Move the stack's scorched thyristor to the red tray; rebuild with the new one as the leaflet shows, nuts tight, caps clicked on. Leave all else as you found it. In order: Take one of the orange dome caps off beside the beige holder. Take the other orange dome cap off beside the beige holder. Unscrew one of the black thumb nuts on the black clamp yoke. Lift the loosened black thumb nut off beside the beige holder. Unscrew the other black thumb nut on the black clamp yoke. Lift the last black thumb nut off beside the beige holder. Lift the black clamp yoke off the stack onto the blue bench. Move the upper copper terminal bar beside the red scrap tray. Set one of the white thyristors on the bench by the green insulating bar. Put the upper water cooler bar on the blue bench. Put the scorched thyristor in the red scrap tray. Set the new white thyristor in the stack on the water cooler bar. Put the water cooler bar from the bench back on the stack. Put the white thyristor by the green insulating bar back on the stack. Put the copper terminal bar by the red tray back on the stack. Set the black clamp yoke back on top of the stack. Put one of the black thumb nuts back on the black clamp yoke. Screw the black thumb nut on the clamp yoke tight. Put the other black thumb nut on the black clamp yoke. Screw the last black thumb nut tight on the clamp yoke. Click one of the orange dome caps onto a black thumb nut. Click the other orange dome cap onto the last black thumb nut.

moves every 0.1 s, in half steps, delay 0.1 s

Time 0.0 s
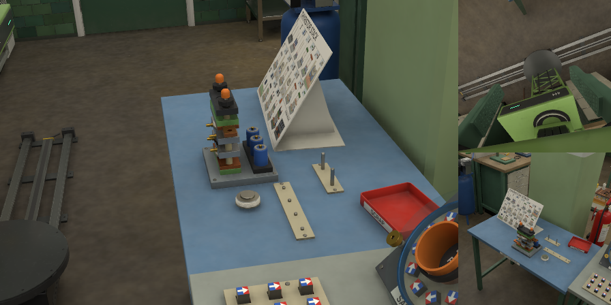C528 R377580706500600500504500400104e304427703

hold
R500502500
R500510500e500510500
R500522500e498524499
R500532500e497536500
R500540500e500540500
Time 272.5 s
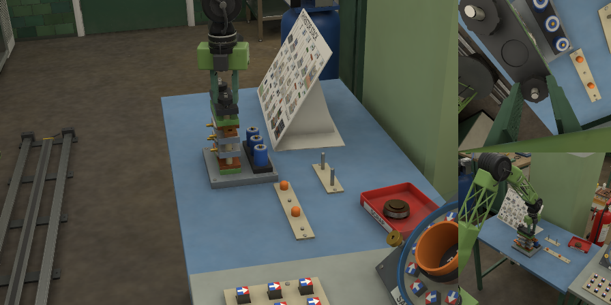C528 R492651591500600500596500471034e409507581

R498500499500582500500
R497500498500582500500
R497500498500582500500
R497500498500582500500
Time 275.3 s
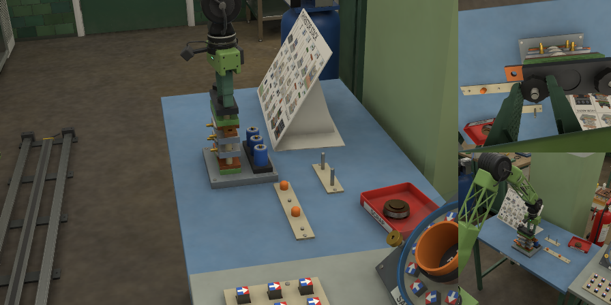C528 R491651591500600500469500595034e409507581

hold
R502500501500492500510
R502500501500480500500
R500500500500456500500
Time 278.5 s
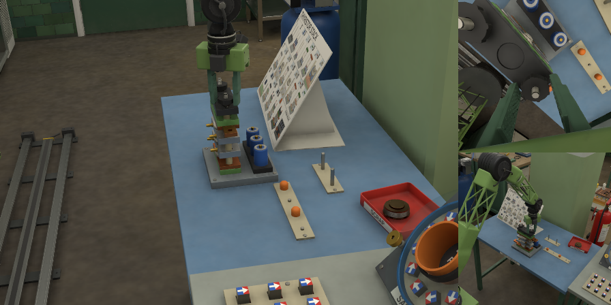C528 R491651591500600500597500477044e409507581

R500500500500418500500
R500500500500418500500
R500500500500420500500
R500500500500420500500
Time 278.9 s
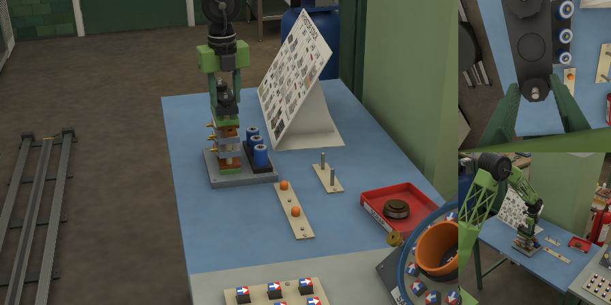C528 R491651591500600500589500545044e409507581

R500500500500418500500
R500500500500418500500
R500500500500420500500
R500500500500420500500
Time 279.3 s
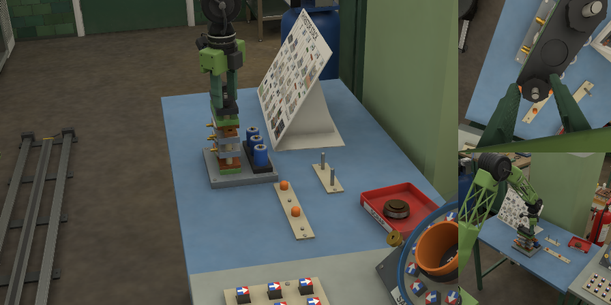C528 R491651591500600500547500588044e409507581

R500500500500428500500
R500500500500458500500
hold
hold
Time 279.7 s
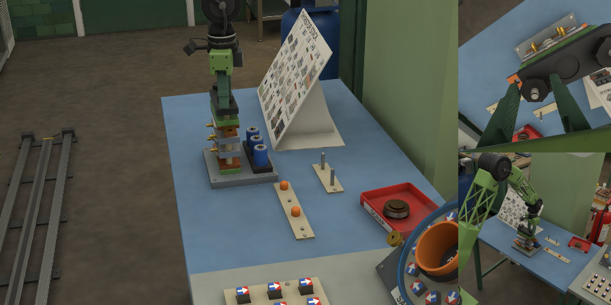C528 R491651591500600500508500600044e409507581

R500500500500508500460
R500500500500520500460
R500500500500546500460
R500500500500570500464
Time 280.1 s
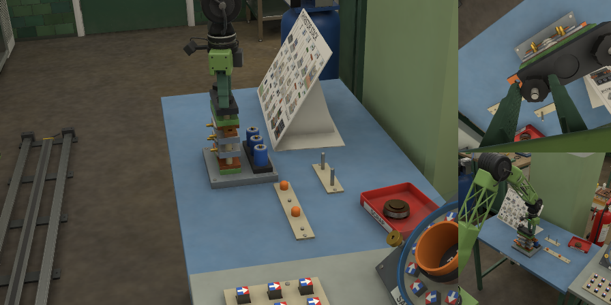C528 R491651591500600500515500599036e409507581

R500500500500580500500
R500500500500582500500
R501500498500582500500
R501500498498580499500
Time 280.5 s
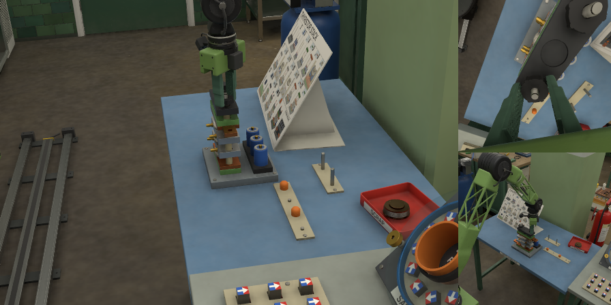C528 R491651591500600500571500570034e409507581

R501500498498580499500
R498500499500582500500
R498500499500582500500
R498500499500582500500
